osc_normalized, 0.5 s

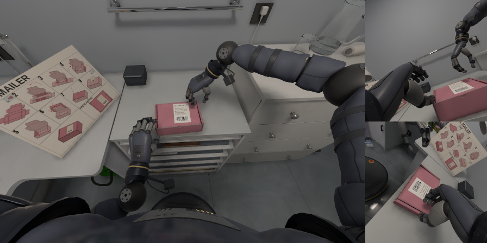R 546 -45 908, 2 -14 -99, -14 98 -14, 30, tips 15 25 124, 21 69 125, 4 70 125, -12 70 122, -28 72 109. L 379 120 923, 84 -14 -52, -53 -18 -83, 50, tips 15 -14 124, 21 -79 125, 4 -79 125, -12 -80 122, -28 -82 110. Base. Camera 122 4 1353, 57 3 -82, 6 -100 0

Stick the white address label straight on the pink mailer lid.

[-0.113, -0.289, 0.107, 0.000, 0.000, 0.000, 0.37, 0.000, 0.000, 0.000, 0.000, 0.000, 0.000, 0.000, 0.000, 0.000, 0.000, 0.000, 0.000, 0.000, 0.000, 0.000, 0.000, 0.000, 0.000, 0.000, 0.000, 0.000, -0.04, 0.000, 0.000, 0.000, 0.000, 0.000, 0.000, 0.000, 0.000, 0.000, 0.000, 0.000, 0.000, 0.000, 0.000, 0.000, 0.000, 0.000, 0.000]
